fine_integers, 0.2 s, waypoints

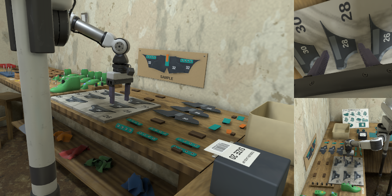R 589 36 42, 0 0 -100, -99 16 0, 72. Base. Camera -103 -539 280, 82 52 -24, 54 -84 6
58903,3645,4237,-20392,23876,12,7165,0,0,0

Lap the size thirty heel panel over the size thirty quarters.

59711,22,6537,-20703,23607,12,9965,7,-6,-1
